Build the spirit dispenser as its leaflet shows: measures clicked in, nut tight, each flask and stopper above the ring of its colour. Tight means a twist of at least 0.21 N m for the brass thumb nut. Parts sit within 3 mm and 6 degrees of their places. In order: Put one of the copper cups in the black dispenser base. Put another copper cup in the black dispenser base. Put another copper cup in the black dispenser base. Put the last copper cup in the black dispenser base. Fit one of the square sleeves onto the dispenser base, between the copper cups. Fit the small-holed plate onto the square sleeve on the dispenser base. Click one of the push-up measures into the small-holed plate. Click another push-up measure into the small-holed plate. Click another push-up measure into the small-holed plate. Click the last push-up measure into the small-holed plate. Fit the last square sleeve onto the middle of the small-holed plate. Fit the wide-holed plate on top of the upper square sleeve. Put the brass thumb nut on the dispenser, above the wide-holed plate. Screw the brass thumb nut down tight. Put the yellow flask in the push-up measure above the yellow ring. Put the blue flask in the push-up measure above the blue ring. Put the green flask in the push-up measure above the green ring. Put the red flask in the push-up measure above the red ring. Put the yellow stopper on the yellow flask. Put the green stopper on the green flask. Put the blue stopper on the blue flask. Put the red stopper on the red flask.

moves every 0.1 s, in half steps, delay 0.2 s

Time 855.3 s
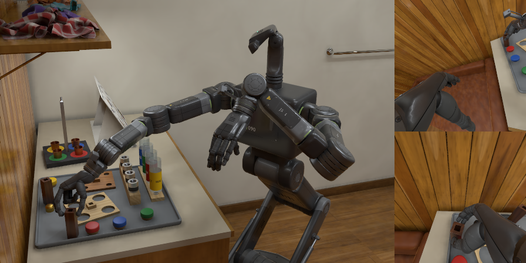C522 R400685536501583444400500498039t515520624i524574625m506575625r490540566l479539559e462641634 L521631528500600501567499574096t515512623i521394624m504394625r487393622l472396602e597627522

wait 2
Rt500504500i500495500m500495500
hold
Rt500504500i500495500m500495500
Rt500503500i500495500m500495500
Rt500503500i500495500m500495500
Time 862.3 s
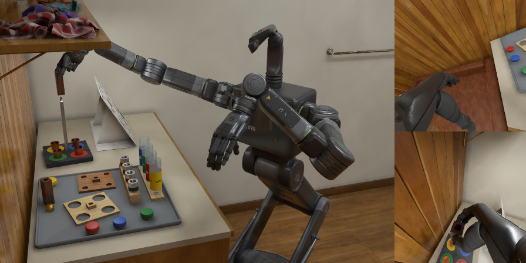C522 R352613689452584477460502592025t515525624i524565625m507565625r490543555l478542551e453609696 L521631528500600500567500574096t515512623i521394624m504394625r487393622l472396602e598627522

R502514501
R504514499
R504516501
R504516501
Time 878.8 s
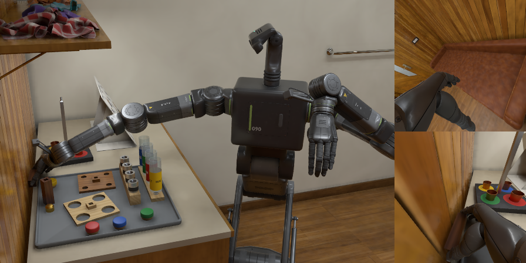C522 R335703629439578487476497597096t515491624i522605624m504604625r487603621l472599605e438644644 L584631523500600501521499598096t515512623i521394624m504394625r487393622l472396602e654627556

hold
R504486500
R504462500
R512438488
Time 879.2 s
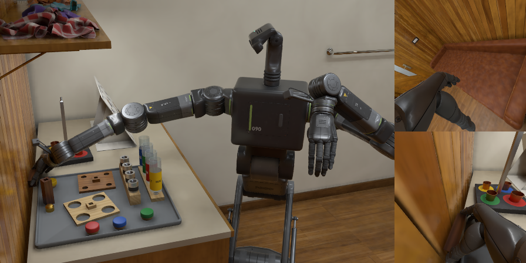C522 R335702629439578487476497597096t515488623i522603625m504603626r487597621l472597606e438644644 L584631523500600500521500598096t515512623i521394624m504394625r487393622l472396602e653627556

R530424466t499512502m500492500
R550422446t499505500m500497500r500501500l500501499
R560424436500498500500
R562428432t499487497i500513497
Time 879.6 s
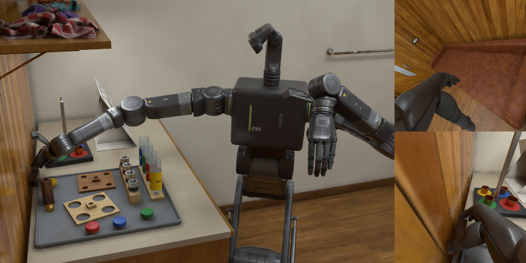C522 R337693626440579487476498597073t516506627i521589628m504599626r487597621l472597606e437638650 L583631523500600500521499598096t515512623i521394624m504394625r487393622l472396602e653627556

R562434430500498500500t500488497i500510497m500500499l500501500
R544454452t500491498
hold
R504496500i501504498l500501500
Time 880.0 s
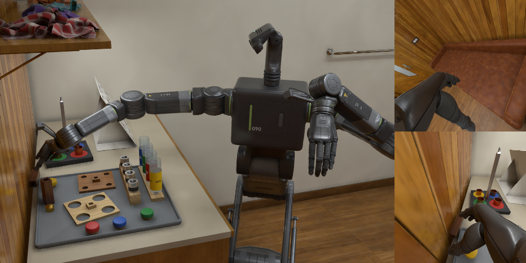C522 R349679613440579486475497597083t515499625i520596627m504598626r487598621l472598605e436633653 L584631523500600501521499598096t515512623i521394624m504394625r487393622l472396602e654627556

Rl501500500
Rt500502500i501508498m500499500
Rt500507501i500505499m500498501
Rt500506501i500504499
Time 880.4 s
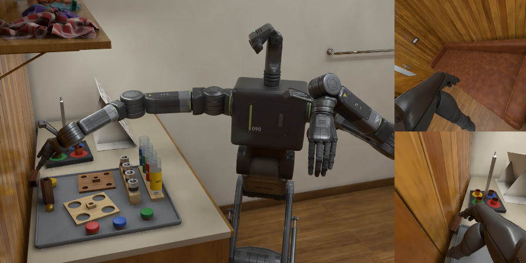C522 R351677610440579486475497597085t515496625i521595627m504598625r487598621l472598605e436633652 L584631523500600501521499598096t515512623i521394624m504394625r487393622l472396602e653627556

Rt500500501i501502499m500501500r500491500l500497501
Rt500492499i502504499m501505500r501462490l502477505
Rt500488498i502506498m502509500r502446467l506450492
Rt500489498i502506498m502508500r502456451l507445465
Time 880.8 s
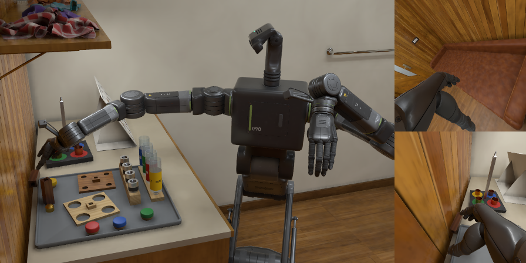C522 R351677610440579486475497597082t515501626i521600626m504596626r487596621l473597606e436633653 L584631523500600500521500598096t515512623i521394624m504394625r487393622l472396602e654627556

Rr502481461l503468452
Rl501492465
Rl500501487
Rt500504502i500501500r500500495l500501495
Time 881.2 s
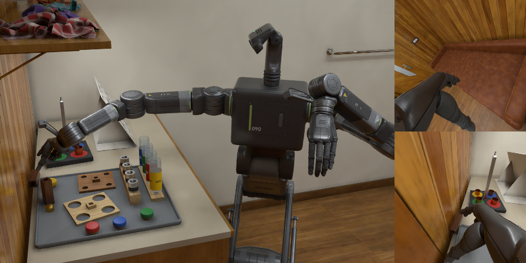C522 R351677610440579486475497597096t515488623i524603625m506605626r490540575l479537575e436633653 L584631523500600501521499598096t515512623i521394624m504394625r487393622l472396602e654627556

R508482492502494500500t500510502i500495500m500494500
R518462476504484500500t500514501i500489500m500489500
R528436458506474500500t500512500i500488500m500489500
R536418446510466502500t500509500i500489500m500489500
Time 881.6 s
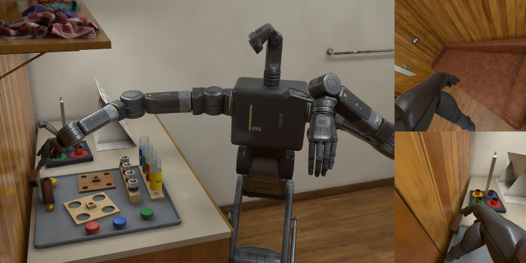C522 R352676610440579486474497596096t515492624i524602625m506604626r490540567l478539560e436632653 L584631523500600501521499598096t515512623i521394624m504394625r487393622l472396602e654627556

R540408438510462502500t500511500i500488500m500488500
R542406436510460502500t500513500i500489500m500488500
R546406438510460504500i500495500m500488500
R548406438510460504500t500503500i500495500m500495500
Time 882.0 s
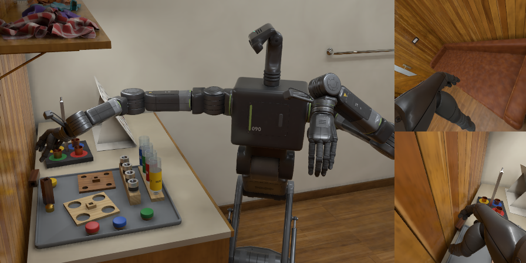C522 R358661599443579478453491588065t515507625i524586626m506589626r490540567l478539559e436630655 L584631523500600501521499598096t515512623i521394624m504394625r487393622l472396602e654627556

R554408444510460506500t500498500i500499500
R562410446510460506500t500503499i500496499m500498499r500501499
R568414454510460506500t500502500i500499500m500497500
R570420462508462506500t500503500i500498500m500497500r500500499
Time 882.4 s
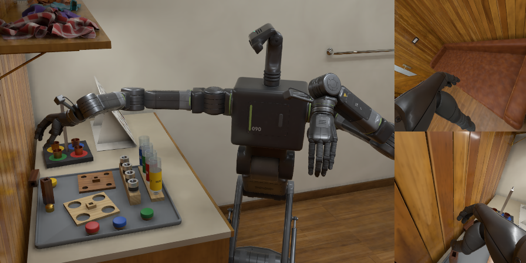C522 R367643586449580469431484571049t515515625i524578626m506579626r490540567l478539559e436627655 L584631523500600501521499598096t515512623i521394624m504394625r487393622l472396602e654627556

R564432472506468506500t500508499i500495500m500495499r500500498l501500498
R550448482504476504500t500499500i501500500m501500500r500500501l501500500
R530470490502486502500t500498500i500502500m500501500r500500501e498492504
R514486496i500503500e498494504
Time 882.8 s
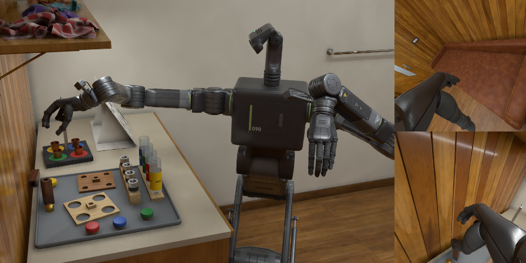C522 R381628577455580461417477550041t515519624i524575625m506576625r490540565l479539559e436625655 L584631523500600501521499598096t515512623i521394624m504394625r487393622l472396602e653627556

R504496500500498500500l500500501e498496504
hold
R502496502
hold
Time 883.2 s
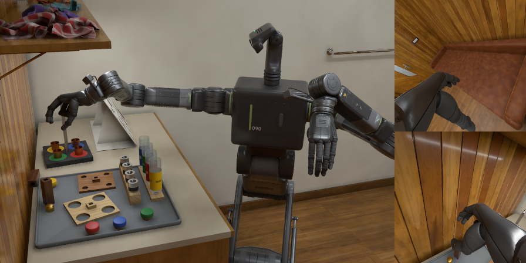C522 R384624576456580459414476544044t515517624i524577625m506576625r490540566l479539559e436624656 L584631523500600501521499598096t515512623i521394624m504394625r487393622l472396602e653627556

hold
hold
R502496502
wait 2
B499500498
B495497488
B487492470
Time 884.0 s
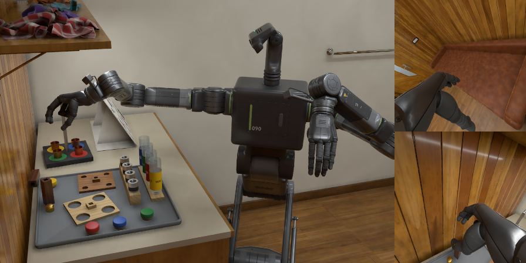C522 R384624576457580459414476544044t515517624i524577625m506576625r490540566l479539560e436624656 L584631523500600501521499598096t515512623i521394624m504394625r487393622l472396602e653627556

B480487452
B476485443
B476485444
B480487455
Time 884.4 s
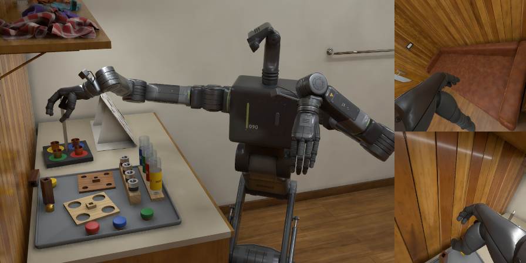C522 R376624600453580464418475552044t515517624i524577625m506576625r490540566l479539560e435624671 L569631528500600501530499595096t515512623i521394624m504394625r487393622l472396602e645627555

B488492472
B494496486
B494494481
B488487464
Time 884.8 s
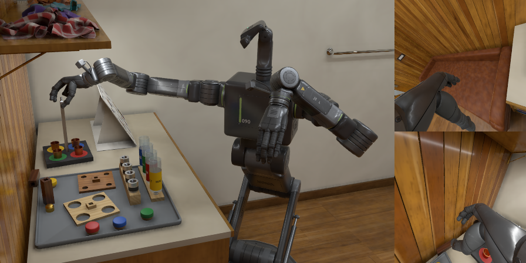C522 R368624633449580469425476561044t515517624i524577625m506577625r490540566l479539560e435624698 L552630539500600500541500591096t515512623i521394624m504394625r487393622l472396602e628627556

B481482447
R494502522 B478480442
B480481447
B486486462
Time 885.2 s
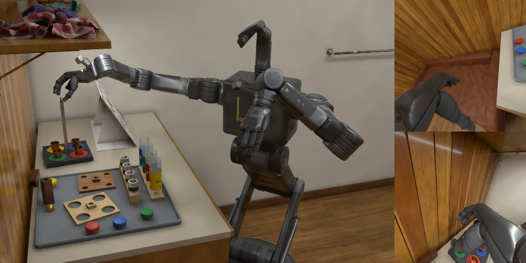C522 R363624660446581476432475569044t515517624i524577625m506577625r490540566l479539560e437624716 L536631547500600501551499586096t515512623i521394624m504394625r487393622l472396602e616627557

B493493481
hold
hold
hold
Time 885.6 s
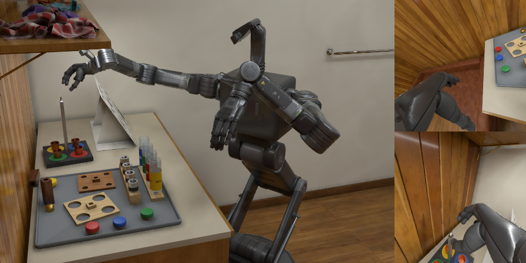C522 R362624688444580480438476575044t515517624i524577625m506577625r490540566l479539560e441624740 L523630559500600500558500581096t515512623i521394624m504394625r487393622l472396602e600627561

hold
hold
hold
hold
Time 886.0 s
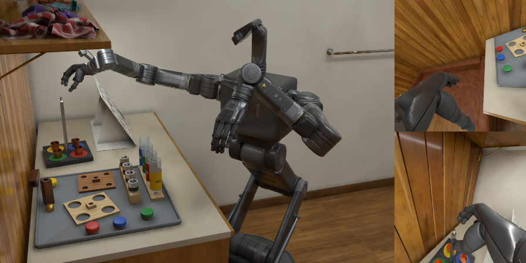C522 R361624686444580480438476575044t515517624i524577625m506577625r490540566l479539560e441624739 L523631558500600501558499581096t515512623i521394624m504394625r487393622l472396602e600627561

hold
hold
hold
E507500
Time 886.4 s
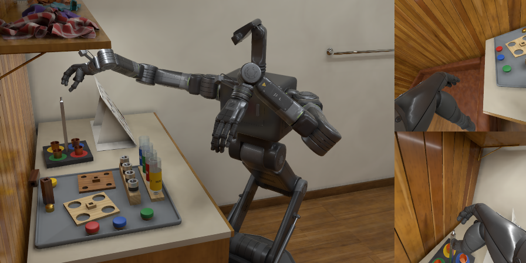C522 R361624686444580480438476575044t515517624i524577625m506577625r490540566l479539560e441624739 L523631558500600501558499581096t515512623i521394624m504394625r487393622l472396602e600627561

E529501
E562501
E593501
E609501
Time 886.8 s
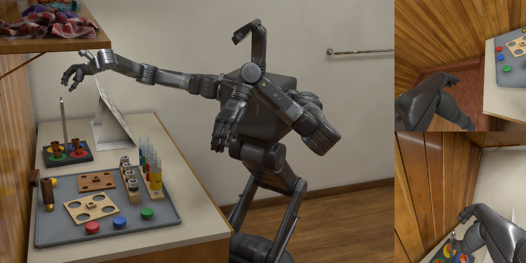C522 R361624686444580480438476575044t515517624i524577625m506577625r490540566l479539560e441624739 L523631558500600500558500581096t515512623i521394624m504394625r487393622l472396602e600627561

E604501
E578501
hold
hold
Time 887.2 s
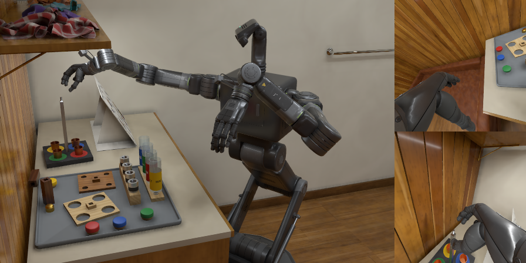C522 R361624686444580480438476575044t515517624i524577625m506577625r490540566l479539560e441624739 L523631558500600500558499581096t515512623i521394624m504394625r487393622l472396602e600627561

hold
hold
hold
hold
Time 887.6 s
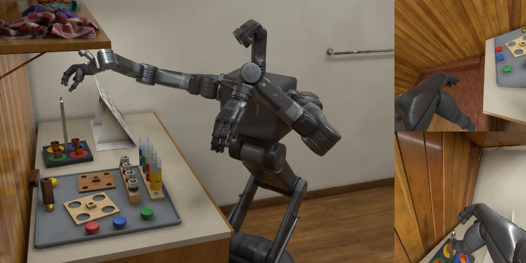C522 R361624686444580480438476575044t515517624i524577625m506577625r490540566l479539560e441624739 L523631558500600500558499581096t515512623i521394624m504394625r487393622l472396602e600627561

hold
R495510479500498500500
R485528455502494500500
R478548429504490503500
R473562420504484503500
R469574418506478503500
